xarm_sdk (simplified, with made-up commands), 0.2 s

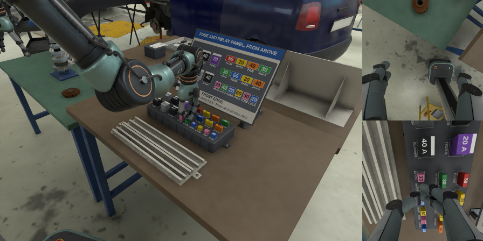R 467 -447 939, 1 -1 -100, 90 -43 1, 0, tips 0 0 142, 12 2 145, -12 3 144. L 513 362 1084, 0 0 -100, 0 -100 0, 126, tips 0 75 145, 12 -74 147, -12 -74 147. Base. Camera -226 -625 1442, 78 23 -59, 29 -96 1
right.set_servo_cartesian([467.5, -447.1, 939.5, 179.4, 0.3, 64.3])
right.set_gripper_position(0)
right.move_thumb(0.0, 0.0, 142.3)
right.move_index(11.5, 2.4, 145.5)
right.move_middle(-11.5, 2.8, 144.1)
left.set_servo_cartesian([512.7, 362.4, 1083.5, 179.8, 0.0, 0.0])
left.set_gripper_position(850)
left.move_thumb(0.0, 75.1, 145.4)
left.move_index(11.5, -74.1, 146.5)
left.move_middle(-11.5, -74.1, 146.5)
base.move(0.0, 0.0, 0.0)

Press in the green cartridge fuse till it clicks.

right.set_servo_cartesian([466.0, -447.8, 936.9, 179.8, 0.1, 64.2])
right.set_gripper_position(3)
right.move_thumb(0.0, 9.9, 137.2)
right.move_index(11.5, -7.1, 141.2)
right.move_middle(-11.5, -5.0, 141.0)
left.set_servo_cartesian([514.6, 360.4, 1083.5, 180.0, 0.1, 0.0])
base.move(0.0, -0.1, 0.0)
